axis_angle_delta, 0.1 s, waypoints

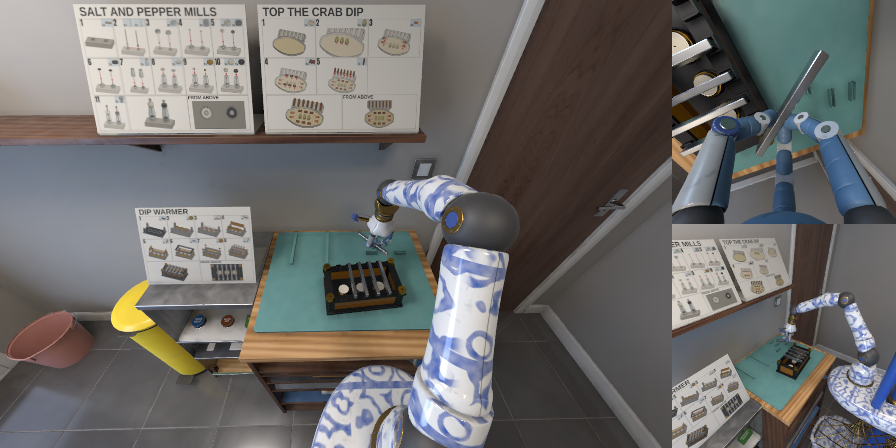R 607 -9 160, 17 2 -99, 69 -72 10, 3, tips 0 -16 146, 5 4 145, -5 4 145. Base. Camera 25 149 754, 76 -1 -65, -2 -100 0

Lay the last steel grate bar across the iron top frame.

position: -3.0 3.0 1.0; rotation: 0.16 0.20 -0.97 9.8; gripper: 2.5; thumb: 0.0 2.5 -1.5; index: -2.8 -1.7 -2.6; middle: 2.8 -1.7 -2.6
base: 0.0 0.0 0.0
